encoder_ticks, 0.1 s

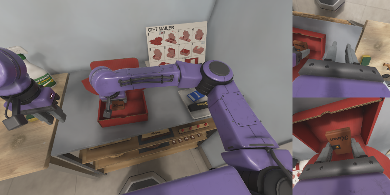R joints 98 13 89 98 -67 -110 125, 486 45 106, 36 -4 -93, 7 100 -1, 58. L joints 156 62 47 125 -23 -109 87, 378 241 197, 0 0 -100, 0 100 0, 29. Torso joints 679. Base. Head -12 51. Camera 124 -15 549, 61 -13 -78, -21 -98 0
3169,2190,3064,3166,1281,796,3471,58,3820,2748,2585,3472,1790,804,3043,29,679,0,0,2048,1908,2629

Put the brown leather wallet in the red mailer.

3082,2146,3025,3131,1150,866,3450,52,3819,2747,2586,3472,1791,805,3043,29,678,0,0,2048,1910,2629
